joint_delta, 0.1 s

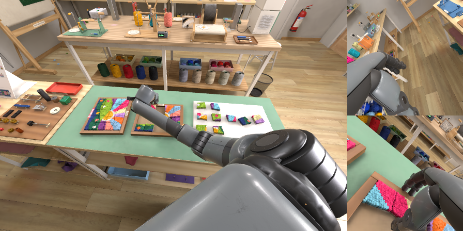R joints 29 12 -21 74 -11 -78 64, 672 -219 36, 1 0 -100, 80 -60 0, 63, tips 16 7 124, 27 86 125, 6 86 125, -13 40 63. L joints -13 107 14 123 68 -89 102, 483 477 309, 0 1 -100, -39 -92 0, 96, tips 17 13 122, 29 -106 123, 6 -107 125, -18 -107 121. Torso joints 682. Base. Head -31 50. Camera 116 -40 632, 54 -33 -77, -52 -85 0

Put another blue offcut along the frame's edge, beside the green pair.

R500500500500500500500501t500500500i500500500m500500500r500500504 Lr500500500 B500500500
